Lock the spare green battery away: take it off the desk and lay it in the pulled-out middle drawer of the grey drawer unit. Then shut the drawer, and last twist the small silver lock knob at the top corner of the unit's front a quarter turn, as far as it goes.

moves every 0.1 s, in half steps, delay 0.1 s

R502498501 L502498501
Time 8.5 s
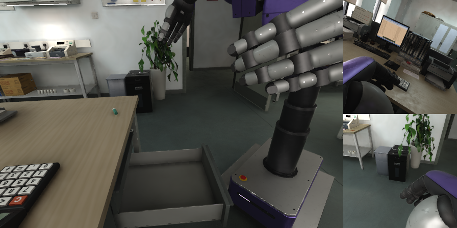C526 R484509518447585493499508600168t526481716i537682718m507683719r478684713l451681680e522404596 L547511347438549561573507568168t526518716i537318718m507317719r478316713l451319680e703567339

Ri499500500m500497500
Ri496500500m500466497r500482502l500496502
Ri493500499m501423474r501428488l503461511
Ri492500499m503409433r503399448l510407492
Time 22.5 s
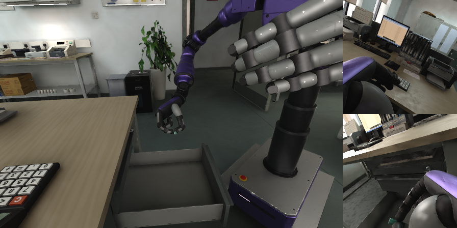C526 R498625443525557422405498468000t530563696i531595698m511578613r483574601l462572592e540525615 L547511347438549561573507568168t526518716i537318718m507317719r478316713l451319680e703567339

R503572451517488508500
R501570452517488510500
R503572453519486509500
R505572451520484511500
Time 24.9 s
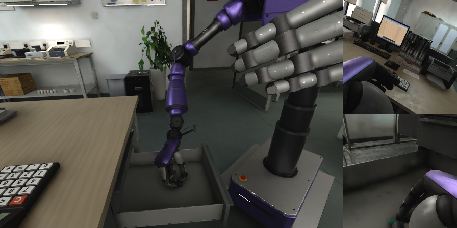C526 R502683412533586460425498433000t530561696i531597699m512578614r483574602l462572592e516539553 L547511347438549561573507568168t526518716i537318718m507317719r478316713l451319680e703567339

Rt500498500i499507500m500499508r500499503l501497504
Rt500501500i499504499m499499509l501497506
Rm499501507r499499503l500499503
Rm500500504r499499503l501500503
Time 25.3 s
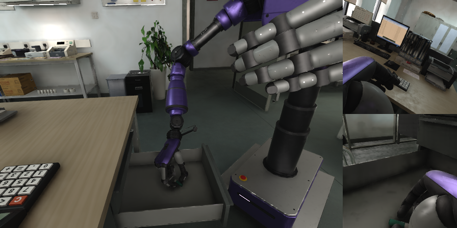C526 R502683412533586460425498433006t530559696i530605698m511576622r483573605l462569597e517539553 L547511347438549561573507568168t526518716i537318718m507317719r478316713l451319680e703567339

Rt499495500i499505500m500500504r500499503l501500503
R501492502t499486500i498513499m500500504r500500503l501500503
R500482500t499486502i498514501m500500504r500500504l501500503
R502466499m500500503l501500503
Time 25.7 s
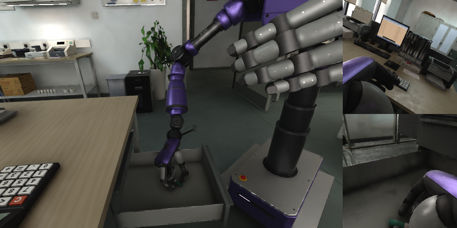C526 R502682412533586460425497434020t529550696i529615698m511577627r483572609l462569600e516539553 L547511347438549561573507568168t526518716i537318718m507317719r478316713l451319680e703567339

R502452499m500500503r500500504l501500503
R500442500r500500503l501499502
R500440500r500499503
R502454499e468456476
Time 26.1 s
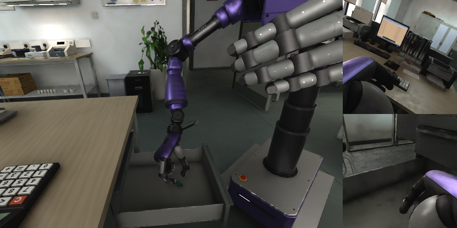C526 R502672412531586459425496434028t529544698i528620699m511576630r483572614l463568604e510530554 L547511347438549561573507568168t526518716i537318718m507317719r478316713l451319680e703567339

R500470500e478472473
R502486499e491490476
Re498502480
hold
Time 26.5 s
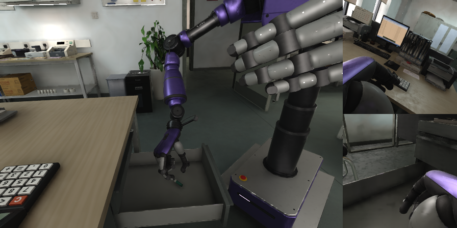C526 R502667412532586460425497434028t529544698i528621699m511576630r483571615l463568604e505522553 L547511347438549561573507568168t526518716i537318718m507317719r478316713l451319680e703567339

hold
hold
hold
R501498502
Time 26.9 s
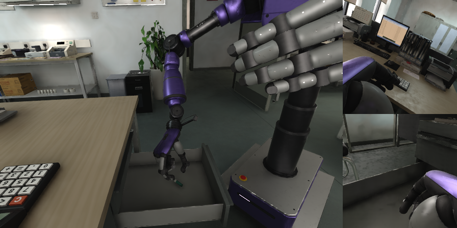C526 R502667412533586460425498433028t529544698i528621699m511576630r483571615l463568604e505522553 L547511347438549561573507568168t526518716i537318718m507317719r478316713l451319680e703567339

R501500502
hold
hold
R500498500
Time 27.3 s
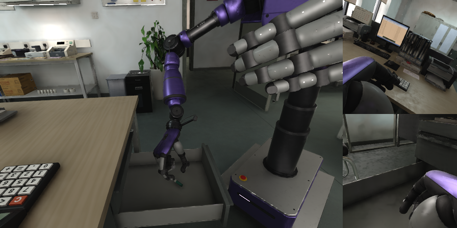C526 R502667412533586460425498433028t529544698i528621699m511576630r483571615l463568604e505522553 L547511347438549561573507568168t526518716i537318718m507317719r478316713l451319680e703567339

hold
Rt500497503i500502504m500500503
Rt499485513i498520516m499500523
Rt499462520i506542520m496528563
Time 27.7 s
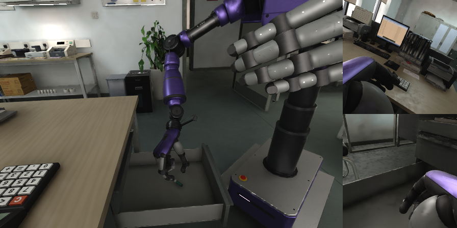C526 R502667412533586460425498433032t528542700i528623703m511576633r483571615l463568604e505522553 L547511347438549561573507568168t526518716i537318718m507317719r478316713l451319680e703567339

Rt498448514i507551512m499584580
Rt499457503i512534502m501598555
Ri509514498m503559520
Rt500492498i506504499m502529501
